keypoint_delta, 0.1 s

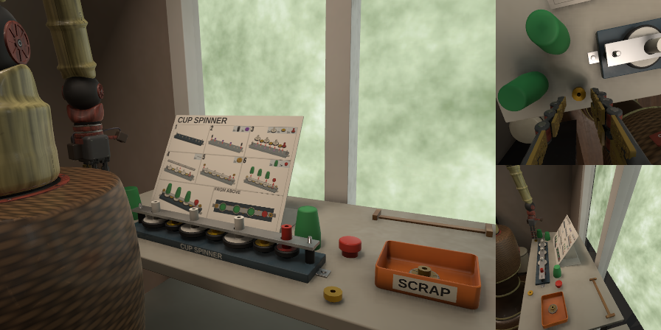R -375 271 829, 0 100 -1, 76 -1 -65, 43. Camera 338, -1 21 98, 100 4 0

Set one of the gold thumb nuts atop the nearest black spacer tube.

R501522499496500498502501507
